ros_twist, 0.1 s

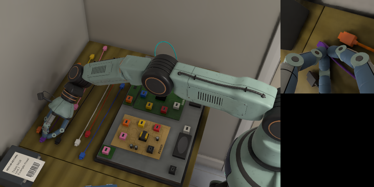R 744 103 834, 30 73 -61, -2 -64 -77, 3, tips 0 -10 148, 9 4 147, -9 0 146. Base. Camera 187 667 1907, 21 -61 -76, -95 -33 0

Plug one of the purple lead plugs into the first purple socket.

twist: {linear: {x: -0.001, y: 0.001, z: -0.009}, angular: {x: 0.00, y: 0.00, z: 0.00}}
gripper: {position: 0.000}
thumb: {thumb_x: 0.000, thumb_y: 0.000, thumb_z: 0.000}
index: {index_x: -0.012, index_y: -0.007, index_z: -0.002}
middle: {middle_x: 0.000, middle_y: 0.000, middle_z: 0.000}
cmd_vel: {linear: {x: 0.000, y: 0.000}, angular: {z: 0.00}}
